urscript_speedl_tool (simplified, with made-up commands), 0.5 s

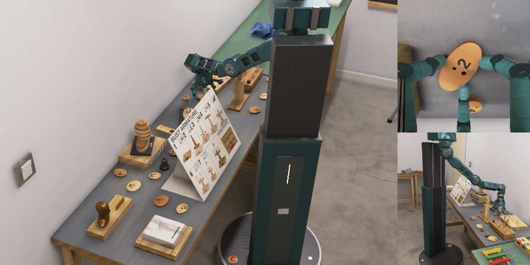R 30 1394 2233, 0 100 0, -80 0 -60, 55, tips 0 -39 152, 30 17 151, -30 17 151. Base. Camera 1409, 0 58 81, 100 0 0

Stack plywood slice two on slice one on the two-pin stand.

speedl(in_tool([0.000, 0.000, -0.060, 0.00, 0.00, 0.00]), a=5)
rq_move(186)
set_thumb([0.000, 0.000, 0.000])
set_index([0.000, 0.000, 0.000])
set_middle([0.000, 0.000, 0.000])
set_base([0.000, 0.000, 0.000])
